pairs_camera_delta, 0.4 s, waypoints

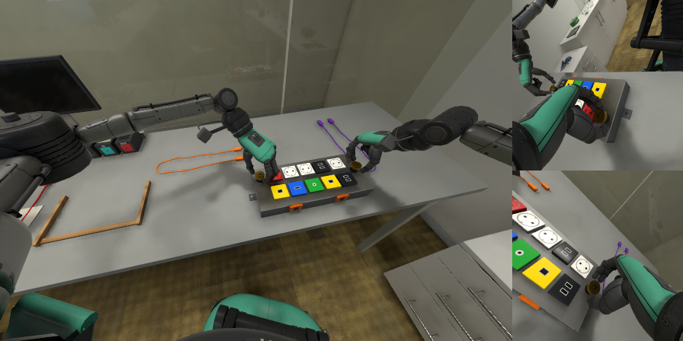R 310 -22 522, 4 66 75, -32 -70 64, 35, tips 15 22 124, 24 71 126, 6 71 125, -10 41 66, -22 39 60. L 10 11 514, 3 66 75, -85 -37 37, 34, tips 14 -22 124, 24 -71 125, 6 -71 125, -10 -40 66, -22 -40 59. Base. Head 12 40. Camera 1264, -3 -66 -75

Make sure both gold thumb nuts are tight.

R: position x=+0 y=+3 z=+3 rotation rx=-0.3 ry=-15.5 rz=-17.1 grip=-1 thumb thumb_x=+0 thumb_y=+0 thumb_z=+0 index index_x=+0 index_y=+0 index_z=+0 middle middle_x=+0 middle_y=+0 middle_z=+1 ring ring_x=+0 ring_y=+0 ring_z=+0 little little_x=+0 little_y=+0 little_z=+0 | L: position x=+0 y=+1 z=-1 rotation rx=-1.5 ry=-28.7 rz=-32.2 thumb thumb_x=+0 thumb_y=+0 thumb_z=+0 index index_x=+0 index_y=+0 index_z=+0 middle middle_x=+0 middle_y=+0 middle_z=+0 ring ring_x=+0 ring_y=+0 ring_z=+0 little little_x=+1 little_y=+1 little_z=+1
